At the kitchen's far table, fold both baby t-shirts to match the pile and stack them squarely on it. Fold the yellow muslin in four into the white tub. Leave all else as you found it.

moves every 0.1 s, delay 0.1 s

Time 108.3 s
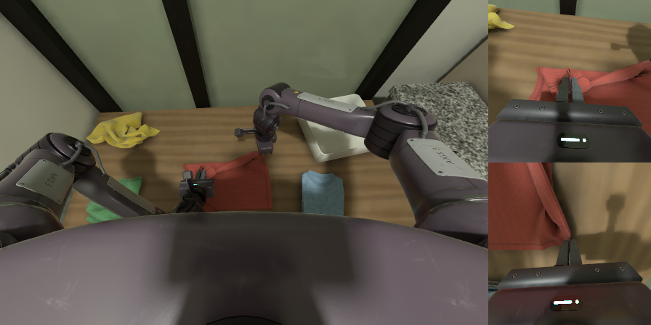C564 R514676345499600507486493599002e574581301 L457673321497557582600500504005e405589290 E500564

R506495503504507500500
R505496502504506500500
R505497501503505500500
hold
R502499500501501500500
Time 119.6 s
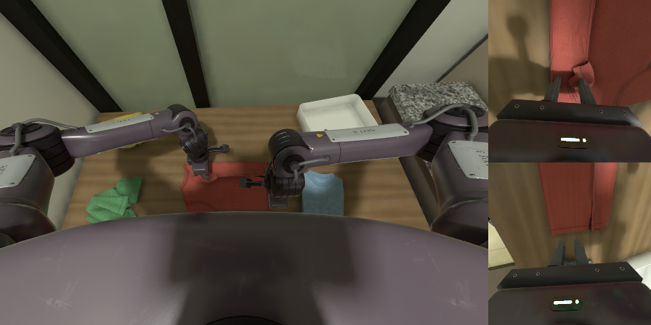C564 R519656297500598521497479598018e589576297 L460679325501600500503500400034e400582291 E500564

L500499499
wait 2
L500499498500500501493
L500499497500500501490
L500499497
L500499496
L500500496500500500486
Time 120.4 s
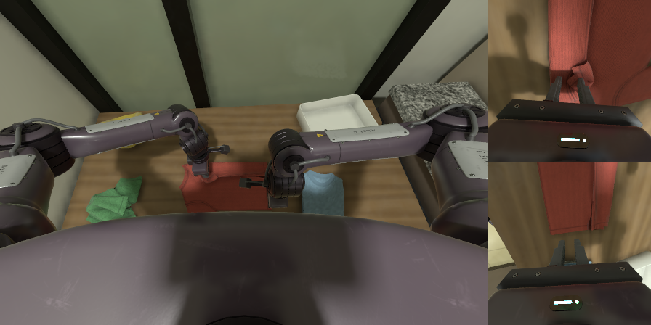C564 R519656297500598521497479598018e589576297 L460679324500600500503500400024e400582291 E500564

L500500496500500500487
hold
L501499497500500500496
L501499496
L500499496500500500495
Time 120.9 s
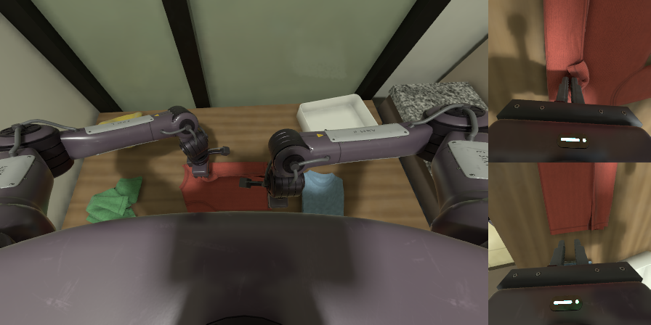C564 R519656297500598521497479598018e589576297 L460679323500600500503500400005e400582291 E500564

L500499496
hold
L500500498
hold
hold
hold
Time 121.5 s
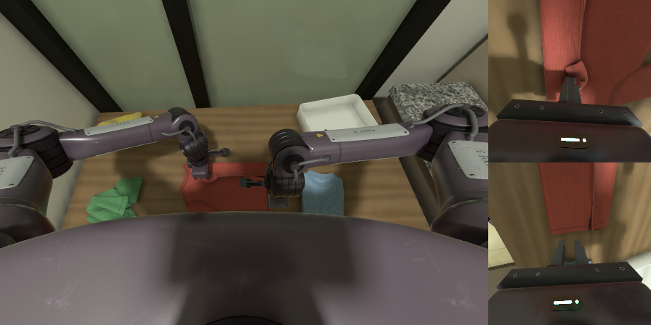C564 R519656297500598521497479598018e589576297 L460679322500600500503500400000e399582291 E500564

hold
L500496501499500500534
L500494503497501499500
L500495504495501499500
L500496504494500500500
L501498504494500500500e511495510
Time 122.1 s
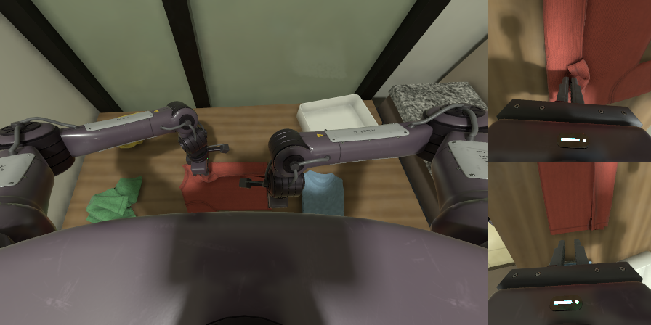C564 R519656297500598521497479598018e589576297 L460677323501600493503493400018e401581293 E500564

L500499503495500500500e511494511
L500500503496500500500e510495509
L500501501496500500500e510496508
hold
hold
